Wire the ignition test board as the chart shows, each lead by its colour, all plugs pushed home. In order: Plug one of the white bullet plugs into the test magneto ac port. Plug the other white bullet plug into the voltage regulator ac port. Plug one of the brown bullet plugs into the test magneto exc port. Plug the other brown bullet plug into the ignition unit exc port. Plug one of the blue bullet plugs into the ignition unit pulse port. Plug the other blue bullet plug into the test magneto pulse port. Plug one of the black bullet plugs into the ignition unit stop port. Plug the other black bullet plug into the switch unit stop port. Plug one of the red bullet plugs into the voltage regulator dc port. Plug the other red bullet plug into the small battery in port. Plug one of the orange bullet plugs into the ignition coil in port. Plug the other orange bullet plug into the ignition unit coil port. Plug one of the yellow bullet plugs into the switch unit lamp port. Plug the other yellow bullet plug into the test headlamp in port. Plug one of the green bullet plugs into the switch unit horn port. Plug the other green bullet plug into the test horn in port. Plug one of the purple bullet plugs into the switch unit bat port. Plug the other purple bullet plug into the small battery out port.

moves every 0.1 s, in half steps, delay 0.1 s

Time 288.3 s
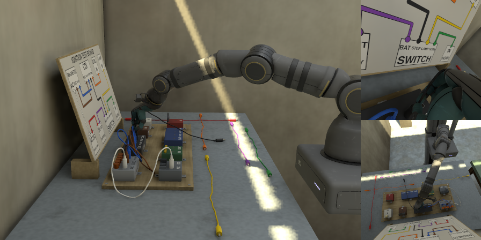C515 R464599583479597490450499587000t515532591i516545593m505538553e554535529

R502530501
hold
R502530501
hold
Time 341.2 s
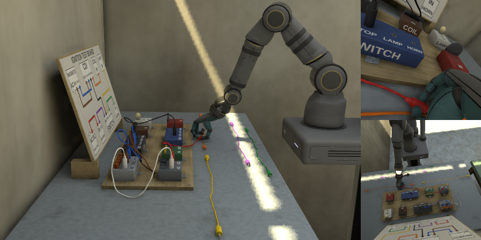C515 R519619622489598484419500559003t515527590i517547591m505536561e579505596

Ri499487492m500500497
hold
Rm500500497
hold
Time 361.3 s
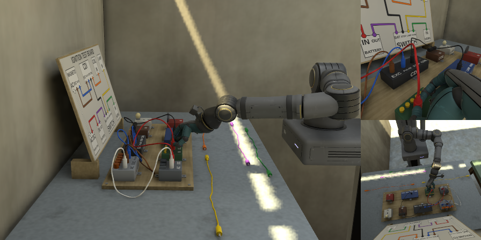C515 R495602553439576479467499594003t514527591i515548592m506538553e611560524

R499506502
R499508502
R497512501
R497512501
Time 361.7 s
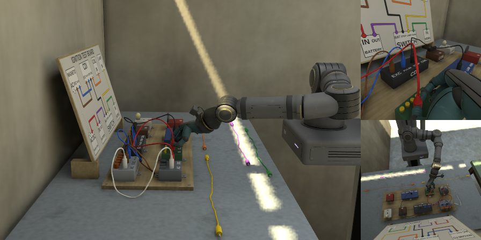C515 R495603553439576479467499594003t514528590i516548592m506538553e611560524

R497514501
hold
hold
hold
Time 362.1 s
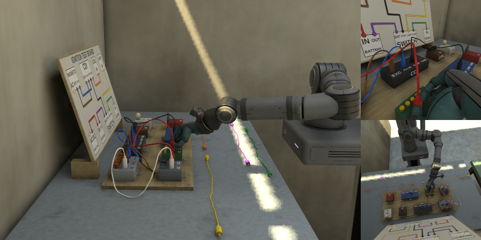C515 R495603553438576479467499594003t514528590i516548592m506538553e611560524

R497506501t501511495i502489494e502510501
R497502501t500500501i500499500
R497498501t500499500i500501500
R498496499501500498500t500498500i501502500
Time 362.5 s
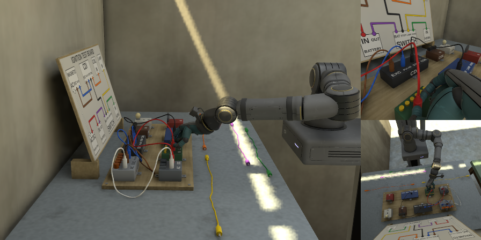C515 R495603553439576479467499594003t514527591i515548592m506538553e611561524

R497492501505494489500t500498500i500503500
R498490503512486477500t500497500i500503500
R498486503517480466500t500497500i499505500m500499504
R498484503520476461500t500499500m500500505
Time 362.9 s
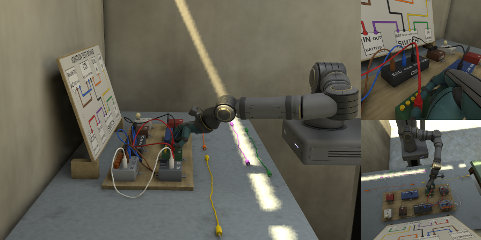C515 R495603553442579479465499594007t514525591i516551592m506538553e610559524

R496484502520476458500i499502500m500500505
R497484501520476458500m500500505
R496482502520476458500
R498482503517476461500m500499504e460470515
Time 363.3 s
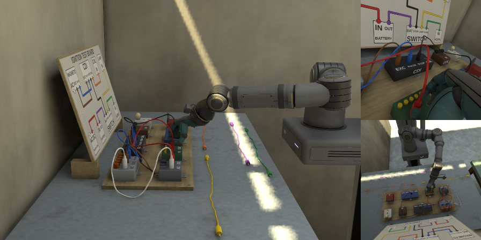C515 R495601553463591483453498588010t514524591i515555592m506538558e604553525

R498486503512482470500e468480513
hold
hold
R499498502
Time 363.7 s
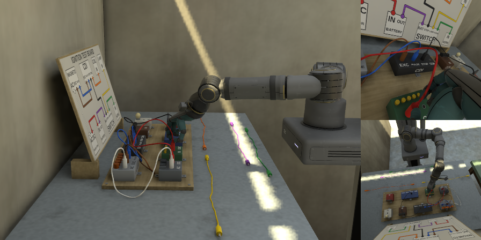C515 R496599554481597487444500583010t514524591i515555592m506537562e599549527

hold
hold
Rt500503500i500497500
R497500501t501505500i501494500
hold
